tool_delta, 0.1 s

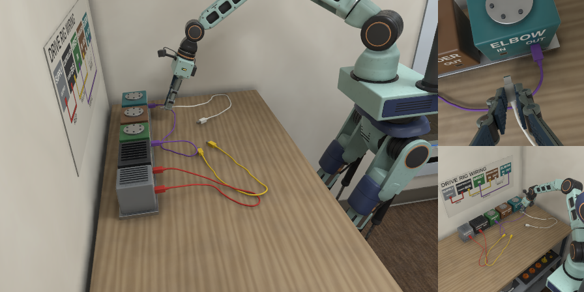R -205 581 1306, -39 91 -9, -21 1 98, 15. Base. Camera 649, -2 51 86, 100 3 0

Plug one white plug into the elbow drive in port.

R513501515499500502485 B500500500
